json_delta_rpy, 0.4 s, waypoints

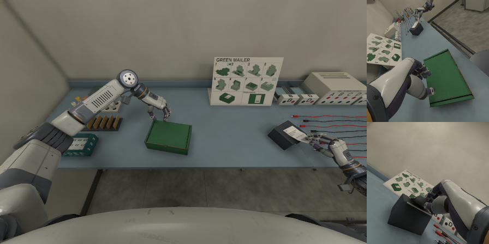R 433 -600 103, 80 34 -50, 46 20 87, 0, tips 15 42 124, 21 54 126, 4 53 125, -12 50 122, -27 51 110. L 526 115 152, -12 0 -99, 1 100 0, 33, tips 15 -23 124, 21 -71 125, 4 -70 125, -13 -71 122, -27 -74 109. Base. Head 0 52. Camera 126 0 636, 62 0 -79, 0 -100 0

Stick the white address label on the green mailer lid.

{"right": {"position": {"x": -8.7, "y": -3.6, "z": 44.3}, "rotation": {"roll": 0.1, "pitch": 0.3, "yaw": 0.6}, "thumb": {"thumb_x": 2.0, "thumb_y": 16.0, "thumb_z": -7.0}, "index": {"index_x": -0.4, "index_y": -9.5, "index_z": -4.3}, "middle": {"middle_x": 0.8, "middle_y": -4.9, "middle_z": -2.1}, "ring": {"ring_x": 0.1, "ring_y": -1.6, "ring_z": -0.4}, "little": {"little_x": 0.1, "little_y": -0.8, "little_z": -0.1}}, "left": {"position": {"x": -0.1, "y": 0.4, "z": -0.5}, "rotation": {"roll": 0.0, "pitch": -0.2, "yaw": -0.1}, "thumb": {"thumb_x": -0.2, "thumb_y": -0.4, "thumb_z": 0.0}, "index": {"index_x": 0.0, "index_y": -0.1, "index_z": 0.0}, "middle": {"middle_x": 0.0, "middle_y": 0.9, "middle_z": -0.5}, "ring": {"ring_x": 0.0, "ring_y": 0.1, "ring_z": 0.0}, "little": {"little_x": 0.0, "little_y": 0.2, "little_z": 0.0}}, "head": {"pan": -0.1, "tilt": 0.0}}
